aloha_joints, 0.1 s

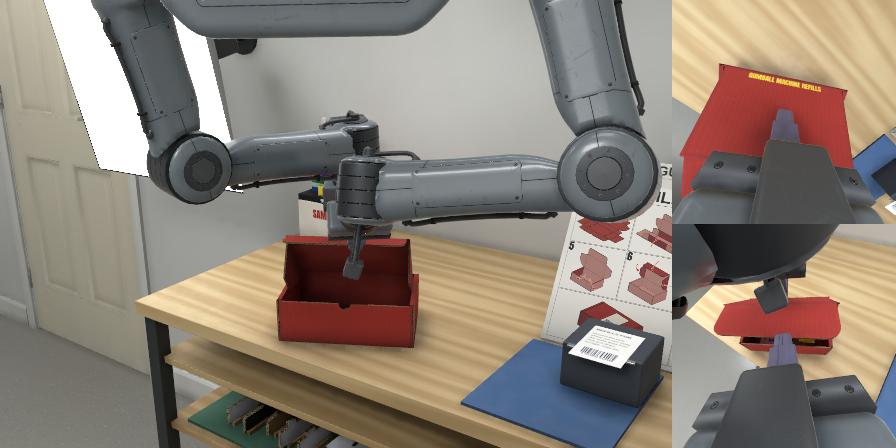R joints -25 18 -67 114 62 -21 -7, 246 -27 212, 79 12 -60, 15 -99 0, 0. L joints 5 -5 -50 87 64 -81 -17, 388 -13 162, 21 -1 -98, -5 -100 0, 0. Torso joints 684. Base. Camera -851 -106 588, 95 10 -30, 9 -100 -2
[0.086, -0.093, -0.879, 1.513, 1.124, -1.406, -0.295, 0.00, -0.442, 0.313, -1.168, 1.982, 1.086, -0.374, -0.116, 0.00, 0.684, 0.000, 0.000, 0.000]

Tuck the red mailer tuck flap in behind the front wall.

[0.082, -0.087, -0.882, 1.522, 1.120, -1.409, -0.301, 0.01, -0.425, 0.301, -1.160, 1.927, 1.066, -0.350, -0.074, 0.05, 0.684, 0.000, 0.000, 0.000]
